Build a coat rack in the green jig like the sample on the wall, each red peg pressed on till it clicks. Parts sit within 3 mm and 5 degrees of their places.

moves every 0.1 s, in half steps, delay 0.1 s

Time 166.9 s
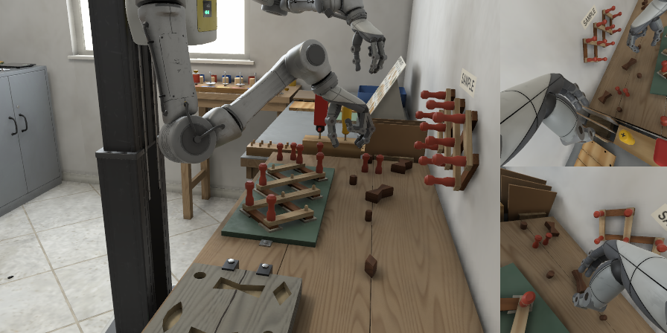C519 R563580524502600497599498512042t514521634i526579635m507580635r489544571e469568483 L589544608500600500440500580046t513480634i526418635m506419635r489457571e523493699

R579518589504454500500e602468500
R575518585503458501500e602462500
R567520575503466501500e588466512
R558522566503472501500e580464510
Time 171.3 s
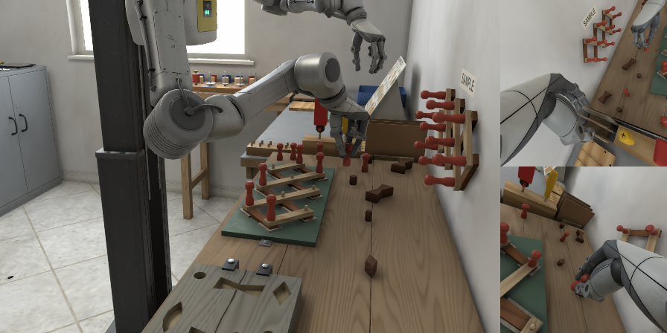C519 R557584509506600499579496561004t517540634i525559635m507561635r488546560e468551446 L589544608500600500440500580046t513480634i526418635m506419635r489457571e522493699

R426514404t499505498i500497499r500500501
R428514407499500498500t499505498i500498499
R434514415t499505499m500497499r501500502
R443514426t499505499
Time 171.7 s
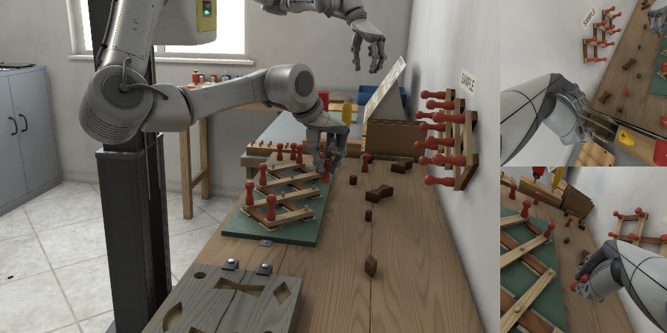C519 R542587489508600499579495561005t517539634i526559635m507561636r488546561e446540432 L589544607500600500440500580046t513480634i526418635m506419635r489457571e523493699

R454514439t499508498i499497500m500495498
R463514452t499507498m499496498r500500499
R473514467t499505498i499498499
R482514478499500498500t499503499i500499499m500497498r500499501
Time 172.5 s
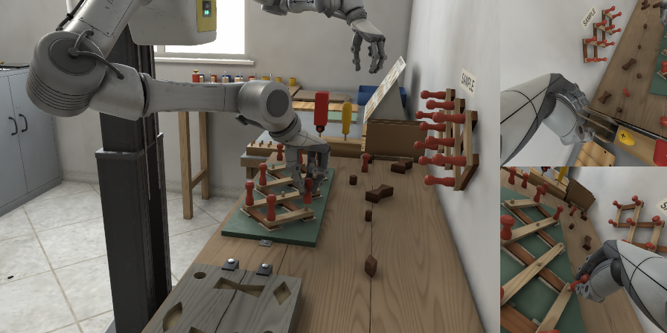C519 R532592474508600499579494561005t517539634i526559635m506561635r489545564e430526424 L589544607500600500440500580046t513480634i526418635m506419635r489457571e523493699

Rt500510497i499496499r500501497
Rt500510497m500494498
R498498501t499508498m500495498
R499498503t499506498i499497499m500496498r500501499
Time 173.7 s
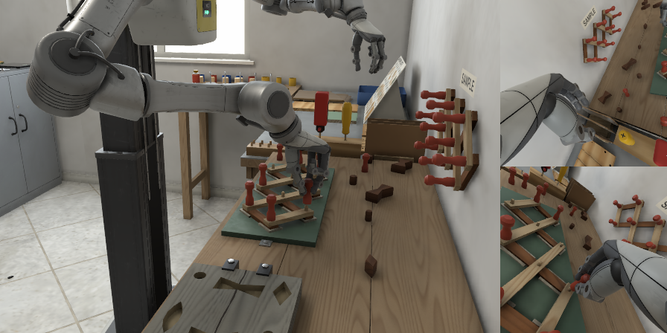C519 R532592474508600500579494561004t517539634i526559635m507561635r489546563e430526424 L589544607500600500440500580046t513480634i526418635m506419635r489457571e523493699

R498508501t499507498
R498508501t499507498m500496498
R498510501t499506499
R498512501t499505499i499498499
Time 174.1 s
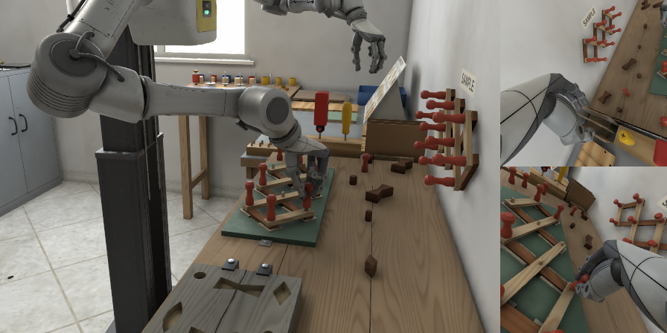C519 R532594474508600501579493561004t517539634i526559635m506561635r489546561e430527424 L589544607500600500440500580046t513480634i526418635m506419635r489457571e523493699

R498510501t499505499m500497499
Rt498504499i500499500m500498500r500499501
Rt499503499i501500500m500499500r500499502
Rt499502499r500499503
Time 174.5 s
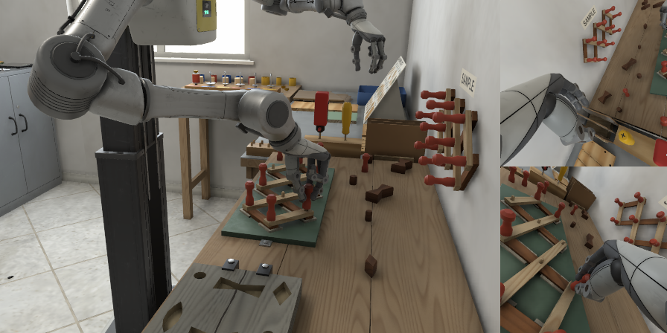C519 R532596475508600501579493561005t517539634i525559635m506561635r489546561e430527425 L589544607500600500440500580046t513480634i526418635m506419635r489457571e523493699

Rt499502499r500499503
R496504502t499501500i499500500m500499500r500499504
R496510502t499503499m500499499
R496514502t500505499i499499500m500498499r500500501
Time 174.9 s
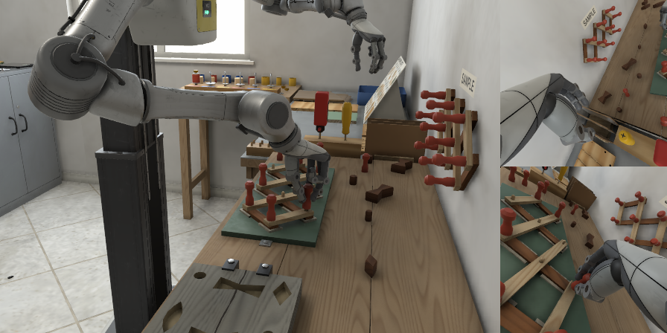C519 R532597475508600501579493561006t516538634i526559635m506561635r489544566e430528425 L589544607500600500440500580046t513480634i526418635m506419635r489457571e523493699

R496516502t500505499r500500499
R496518500t500506499i500497499m500496499r500500498
R497520499t500506498r500501498
R497524499t500506498r500501498
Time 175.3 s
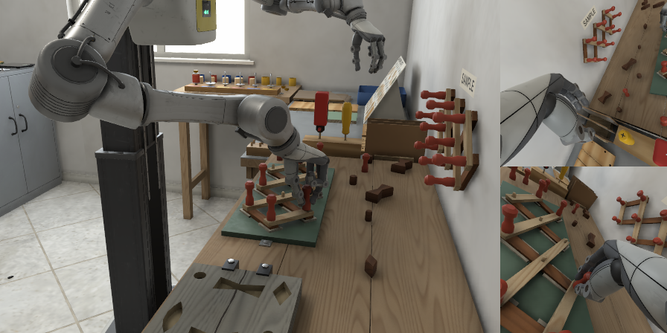C519 R531599475509600500579493561007t516538635i526560636m506562636r489544565e430529426 L589544607500600500440500580046t513480634i526418635m506419635r489457571e523493699

R497522499t500505499i499499500m500497499
R497522499t501507498i499498499
Rt501509498i499497499m500496499
R497512499t501511497i499495498m500493497
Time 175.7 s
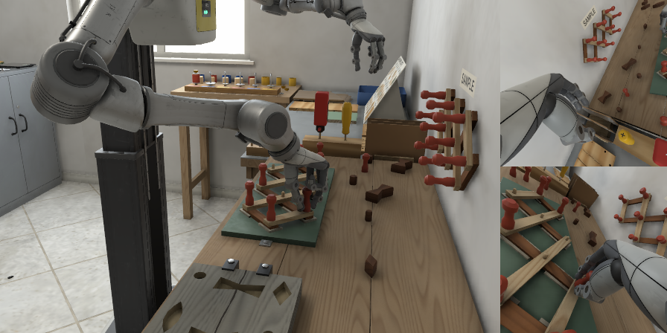C519 R531601475508600500579493561010t516536635i526560636m507563636r489545564e430530427 L589544608500600500440500580046t513480634i526418635m506419635r489457571e523493699

Rt501512497i499495498r500500499
Rt501513497i498494498
R497508499t501507498i499497499m500496498
R497504499t500499500i500500501m500500501r500500501
R497502499i500501500m500501500
Rt500499500
Rt500498500i500501499m500501499
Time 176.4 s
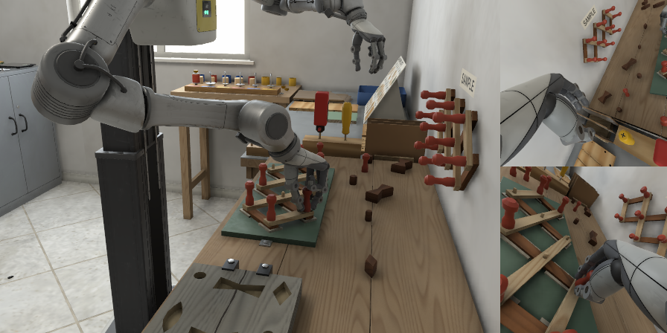C519 R531601475508600500579493561011t516535635i526562636m507565637r489545564e430530427 L589544607500600500440500580046t513480634i526418635m506419635r489457571e523493699

Ri500501500
R498494501t499494500i500505500m500505500
R500480500t498490500i500511499m500509499r500499503
R500474500i499511499r500499505
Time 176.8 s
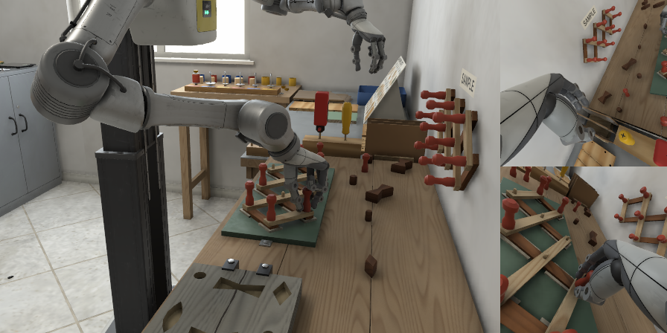C519 R531601475508600500579493561019t515532634i526565636m507568636r489545564e430530427 L589544607500600500440500580046t513480634i526418635m506419635r489457571e523493699

R498478501t500498500i499506500m500504500r500499505
R497486499m500499500r500499504
R497492499i500499500m500499500
Rt500501500i500499500
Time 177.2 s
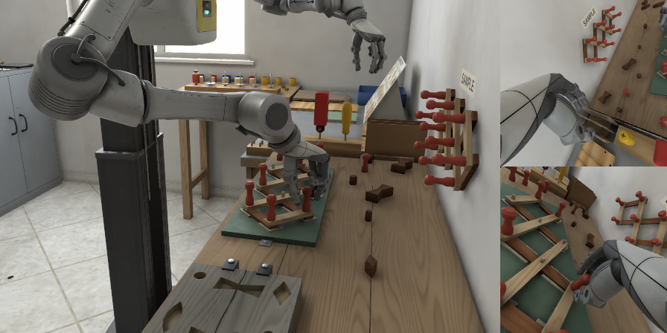C519 R531597475508600501579493561030t515527634i525574635m507574636r489544570e430528425 L589544607500600500440500580046t513480634i526418635m506419635r489457571e523493699

Rr500500501
hold
Rt501504500i500497500m500496500
Rt501507500i500494500m500493500
Rt502510500i500491500m500490500
Rt501504500i500495500m500495500
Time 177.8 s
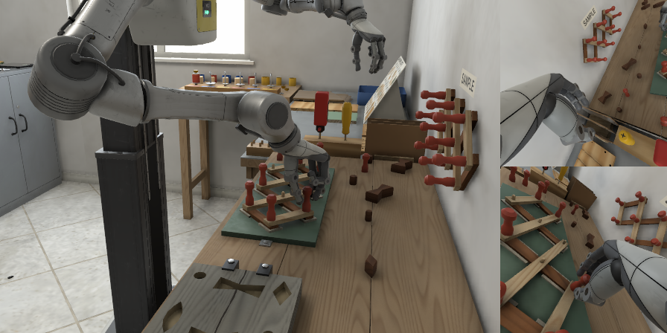C519 R531597475508600501579493561019t516533634i526569636m507568635r489544571e430528425 L589544607500600500440500580046t513480634i526418635m506419635r489457571e523493699

Rt501504500i500494500m500495500
Rt500502499i500498499m500498499
Rt501510497i499495498m500495498r500500498
Rt500502500i500499500m500499500r500500501
Rt500506499i500497500m500497499r500500499
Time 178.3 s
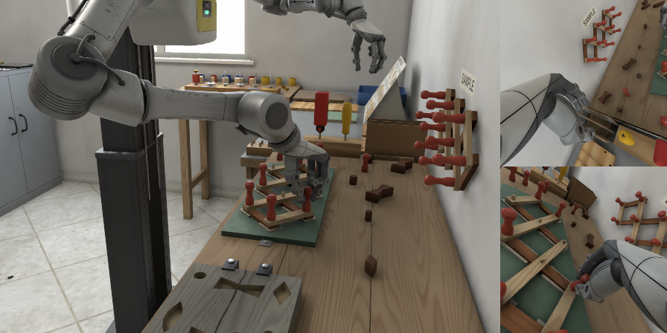C519 R531597475508600501579493561006t517539634i525561635m507562635r489544570e430528425 L589544607500600500440500580046t513480634i526418635m506419635r489457571e523493699

Rt501513495i499494498m499493497r500500497
Rt502520492i498491496m499490495
Rt501518493i498493497r500500497
Rt501519493i498492497m500490496r500500497
Rt501520492r500500497
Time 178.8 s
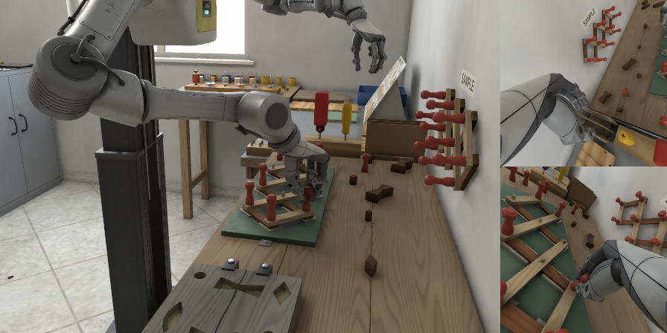C519 R531597475508600501579493561003t517541633i525559634m506561634r489544567e430528425 L589544607500600500440500580046t513480634i526418635m506419635r489457571e523493699

Rt501520492r500500497
Rt501519492i499492497r500501497
Rt501517493i499493497m499491495r500501497
Rt501516494i499493498m499491496
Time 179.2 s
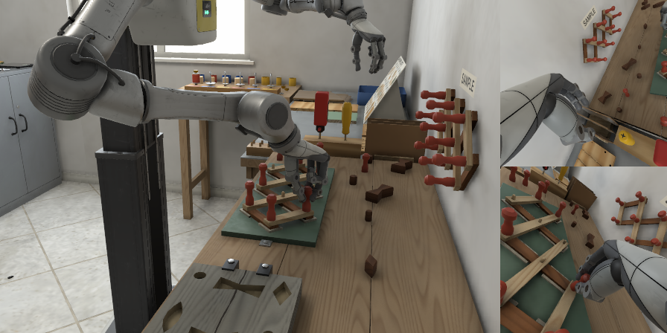C519 R531597475508600501579493561003t517541633i525559634m507560635r489544563e430528425 L589544607500600500440500580046t513480634i526418635m506419635r489457571e523493699

R498502501t500516495i499494498m499492496r500501498
R496508502t500516494
R496514502t500516494r500502499
R496518502t500514495i499496498m500493497
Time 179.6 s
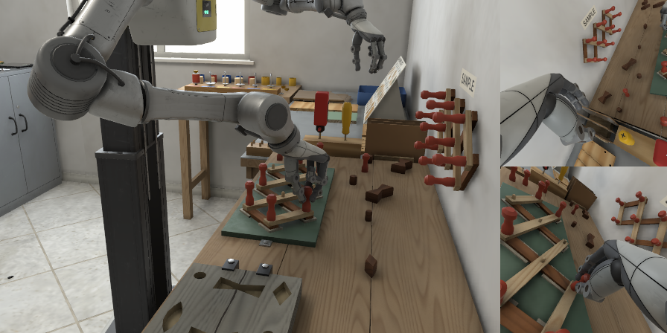C519 R531597475509600501579493561002t517541633i526559634m506560634r489545561e430528425 L589544607500600500440500580046t513480634i526418635m506419635r489457571e523493699

R498522501t500514495
R498528501t500517493i498495498m500493497
R496530502t501521492i498494498m500491496
R496532500t502523491i498492497m500490496
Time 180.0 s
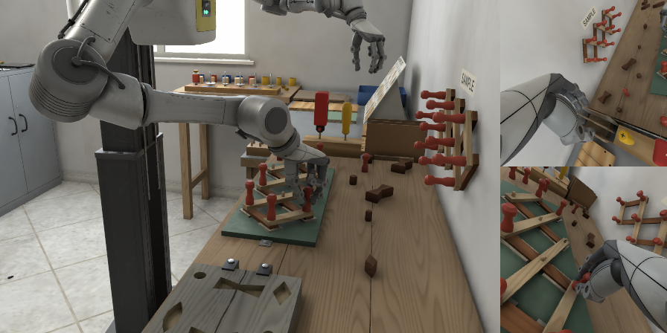C519 R532599475509600500579492561003t517540633i525558634m506560634r489547560e430529426 L589544607500600500440500580046t513480634i526418635m506419635r489457571e523493699

R496534500t502523491
R496534500t502524491
Rt502524491
Rt502524490
Rt502524490
R496524500t501513496i499496499m500495498
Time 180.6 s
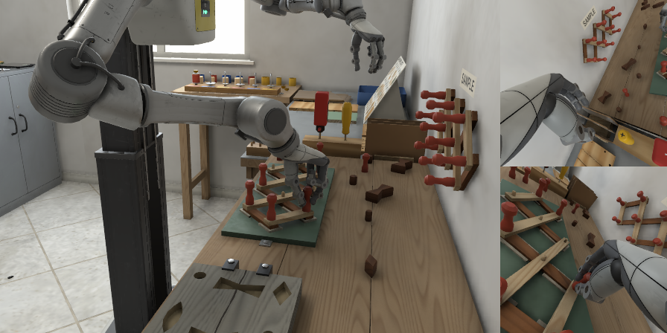C519 R532599475510599500579492561003t517539633i525557633m505560633r489547560e430530426 L589544608500600500440500580046t513480634i526418635m506419635r489457571e523493699

R495510498t500500501i500500501m500499500
R496504500t500499500i500501500m500501500
R496502500t500499500
R496502500t500500499i500501499m500501500
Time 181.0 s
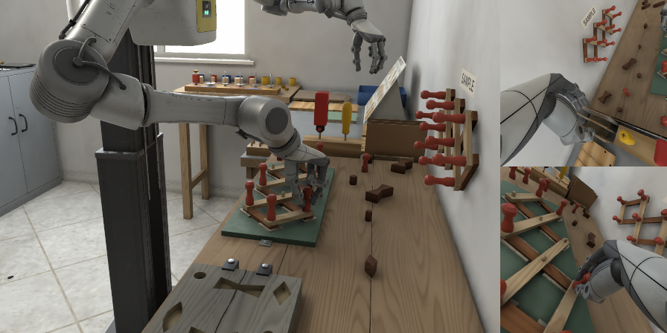C519 R532599475508600500579493561007t516537634i525558634m505561633r489547560e430529426 L590545607500600500439500580046t513480634i526418635m506419635r489457571e523493699

Ri500501500m500502500
Rt499496500i500506500m500505500
Rt498491500i501513501m501512501r500498505
R498492501t498488500i500518501m501515501r500497507
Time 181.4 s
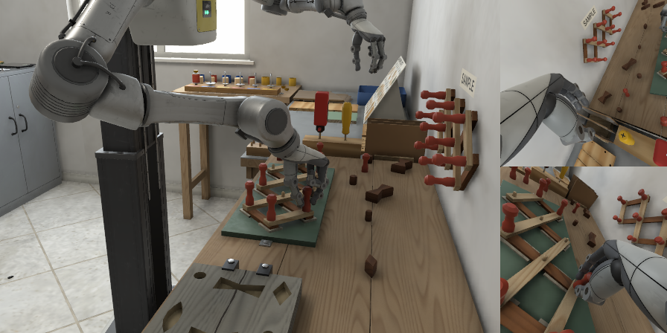C519 R531599475508600501579493561013t516535634i525562634m505565633r489547561e430529426 L589544607500600500440500580046t513480634i526418635m506419635r489457571e523493699

R498478501t498489500i500515501m501513501r500497507
R497458499i500508501m501507501r500499506
R497440499500504500500
R503422510501506502500e504486491
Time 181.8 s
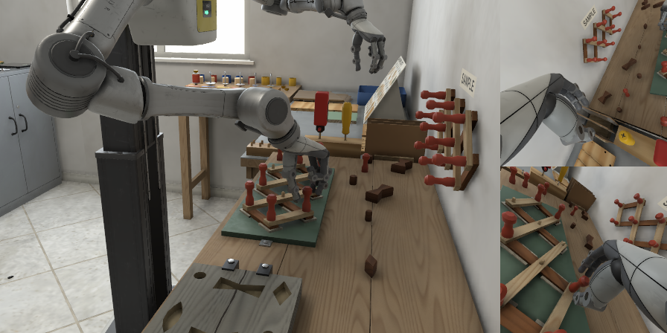C519 R531593475508600500579493560041t514523634i526580635m507579635r489543569e430527424 L589544607500600500440500580046t513480634i526418635m506419635r489457571e523493699

R512406523501510502500r500500501e517496493
R529412546501512502500
R547436575499514503500
R560466595499516503500
